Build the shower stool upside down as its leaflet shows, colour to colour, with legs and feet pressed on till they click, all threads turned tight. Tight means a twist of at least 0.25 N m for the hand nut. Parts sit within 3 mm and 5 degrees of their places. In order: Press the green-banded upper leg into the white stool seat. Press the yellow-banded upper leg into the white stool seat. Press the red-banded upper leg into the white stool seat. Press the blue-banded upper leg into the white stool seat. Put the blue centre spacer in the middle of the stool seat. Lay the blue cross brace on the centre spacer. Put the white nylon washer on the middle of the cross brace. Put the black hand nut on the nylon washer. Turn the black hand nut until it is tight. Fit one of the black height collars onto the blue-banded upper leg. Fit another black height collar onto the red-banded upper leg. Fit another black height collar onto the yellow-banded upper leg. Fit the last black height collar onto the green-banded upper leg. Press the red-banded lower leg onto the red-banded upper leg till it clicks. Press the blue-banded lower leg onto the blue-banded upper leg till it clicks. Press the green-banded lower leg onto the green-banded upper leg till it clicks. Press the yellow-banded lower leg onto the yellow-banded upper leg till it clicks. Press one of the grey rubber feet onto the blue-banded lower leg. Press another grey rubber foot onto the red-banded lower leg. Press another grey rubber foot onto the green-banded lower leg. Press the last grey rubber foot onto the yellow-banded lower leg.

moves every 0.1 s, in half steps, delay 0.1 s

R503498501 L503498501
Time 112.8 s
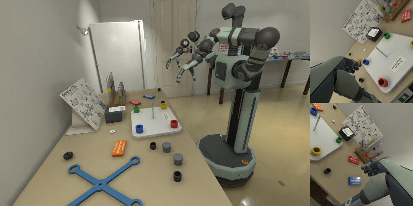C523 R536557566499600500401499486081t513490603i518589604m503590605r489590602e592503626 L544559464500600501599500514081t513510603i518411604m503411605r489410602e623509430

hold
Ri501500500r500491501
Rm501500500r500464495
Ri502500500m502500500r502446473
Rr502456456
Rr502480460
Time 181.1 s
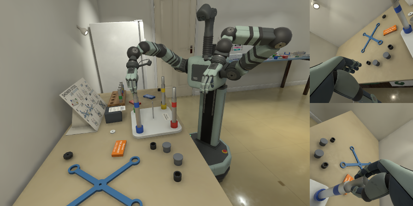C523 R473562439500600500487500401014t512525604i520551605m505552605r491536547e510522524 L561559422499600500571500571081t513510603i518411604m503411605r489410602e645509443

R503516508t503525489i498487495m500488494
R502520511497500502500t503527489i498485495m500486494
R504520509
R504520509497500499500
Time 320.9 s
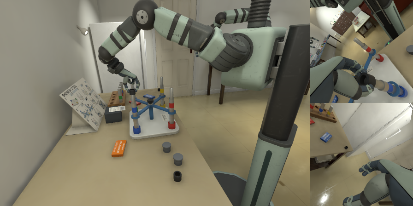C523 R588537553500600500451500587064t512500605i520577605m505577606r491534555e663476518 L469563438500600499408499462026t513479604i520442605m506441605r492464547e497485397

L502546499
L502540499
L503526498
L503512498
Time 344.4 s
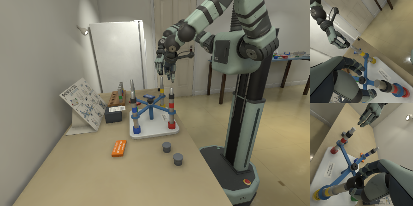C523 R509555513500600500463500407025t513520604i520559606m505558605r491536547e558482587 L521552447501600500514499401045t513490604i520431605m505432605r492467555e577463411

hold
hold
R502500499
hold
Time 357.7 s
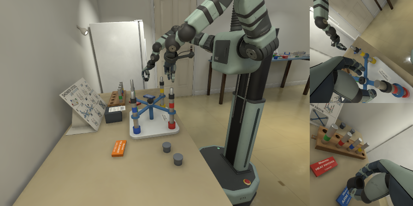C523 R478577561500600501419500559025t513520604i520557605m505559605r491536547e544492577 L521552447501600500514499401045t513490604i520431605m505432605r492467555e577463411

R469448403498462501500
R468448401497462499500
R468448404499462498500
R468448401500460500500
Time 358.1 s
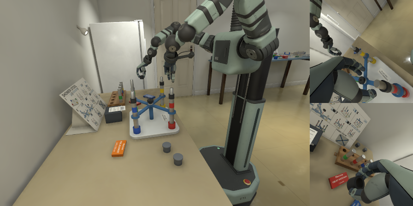C523 R471566541500600500406500535025t513520604i520557605m505559605r491536547e542487569 L521552447501600500514499401045t513490604i520431605m505432605r492467555e577463411

R469450403500462500500
R469448403498462501500
R468450404498462501500
R469456406498462501500
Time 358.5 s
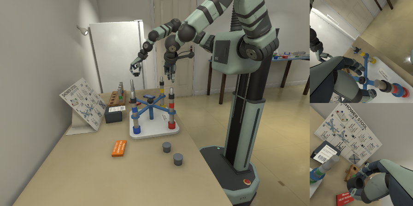C523 R464556521500600500400500507025t513520604i520557605m505559605r491536547e540483558 L521552447501600500514499401045t513490604i520431605m505432605r492467555e577463411

R473470415500466500500
R483500442500478500500
R493526471500490500500
R500526493498496501500
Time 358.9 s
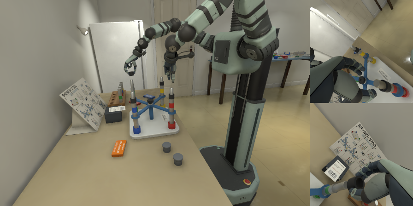C523 R458552505500600500401500487025t513520604i520557605m505559605r491536547e538483547 L521552447501600500514500401045t513490604i520431605m505432605r492467555e577463411

R501510502
Rt499510497m500494498
hold
hold
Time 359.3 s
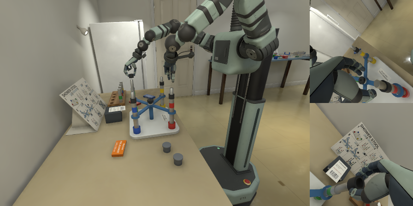C523 R458555505500600500401500486025t512520604i520557605m505559605r491536547e537485547 L521552447501600500514499401045t513490604i520431605m505432605r492467555e577463411

hold
R503500501t501510498
R504500502
R504500502
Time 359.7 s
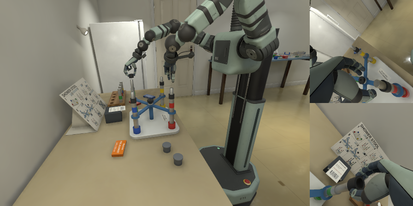C523 R458555505500600500401500486025t511520604i520557605m505558605r491536547e537485547 L521552447501600500514500401045t513490604i520431605m505432605r492467555e577463411

hold
hold
R503500501503500501500
R503502501
R502504499502500503500t502511498
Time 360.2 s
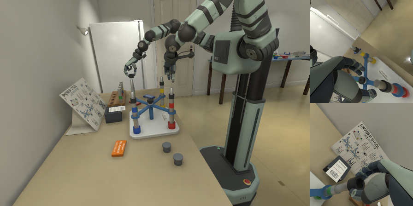C523 R458555505500600501401500486025t511520604i520557605m505558605r491536547e537485547 L521552447501600500514499401045t513490604i520431605m505432605r492467555e577463411

R500506500502500503500
R501508502502500503500
R503508501e493512497
R503508501501500502500e493512497
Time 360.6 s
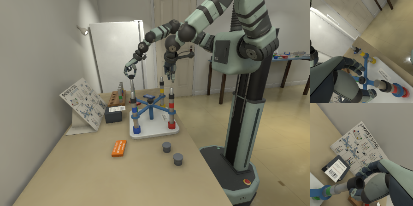C523 R458557505498600502401498486025t512520604i520557605m505558605r491536547e536485546 L521552447501600500514500401045t513490604i520431605m505432605r492467555e577463411

R503508501e493512497
R503508501
R503510501
R503508501
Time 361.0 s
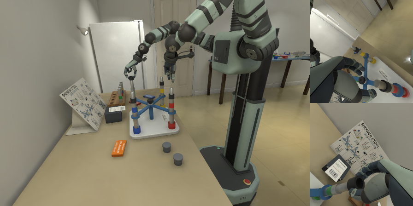C523 R458559505497600503401498486025t512520604i520557605m505558605r491536547e536487547 L521552447501600500514500401045t513490604i520431605m505432605r492467555e577463411

hold
hold
hold
R504516499
R504534499
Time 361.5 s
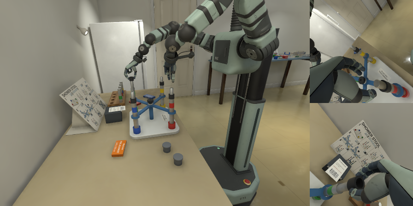C523 R458560505497600502401498486025t512520604i520557605m505558605r491536547e535487547 L521552447501600500514499401045t513490604i520431605m505432605r492467555e577463411

R506546501
R503546501
R503542501
R504534499
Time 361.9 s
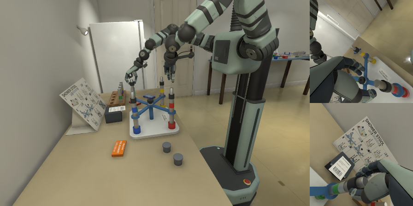C523 R458570505498600503401498486025t512520604i520557605m505558605r491536547e534492546 L521552447501600500514499401045t513490604i520431605m505432605r492467555e577463411

R504518499
hold
hold
Rt501508499i500497500m500495499
Rt500503500i500499500m500498500
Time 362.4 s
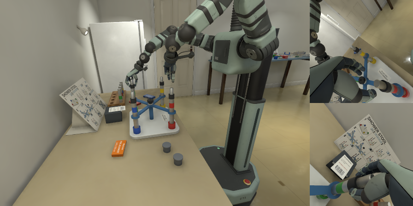C523 R458573505497600503401498486025t512520604i520557605m505559605r491536547e533494546 L521552447501600500514499401045t513490604i520431605m505432605r492467555e577463411

Rt500499500i500500499m500501500
Ri500501500
Rt500499500
R503498501t500499500i500501500m500501500
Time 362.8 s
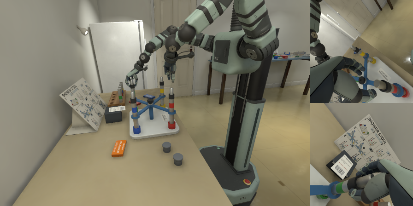C523 R458573505497600503401498486028t512519604i520559605m505560605r491536547e533494546 L521552447501600500514499401045t513490604i520431605m505432605r492467555e577463411

R503490501t500497500i500503500m500503500
R503478501t500493500i500507500m500507500r500499502
R501464502t500493500i500508500m500508500r500498505
R503454501m500505500r500498506
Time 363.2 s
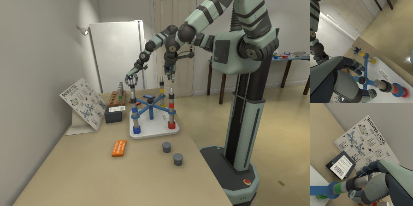C523 R458571505497600503401498486037t512514604i520564605m505565605r492535548e533493546 L521552447501600500514499401045t513490604i520431605m505432605r492467555e577463411

R503450501t501497500r500499505
R502450503t501500500i500499500m500498500r500500504
R502452513500502500500i500499500
R503458529
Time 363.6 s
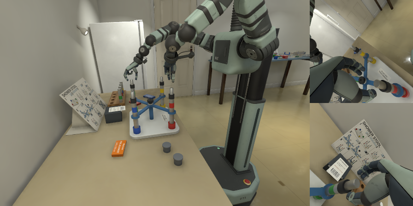C523 R458561506497600502401498486044t513511604i520567605m505568605r492534554e535488547 L521552447501600500514500401045t513490604i520431605m505432605r492467555e577463411

R505488562499504498500r500500501
R506516589499508498500e507512562
R507536605500510500500e507524569
R508540607500508500500
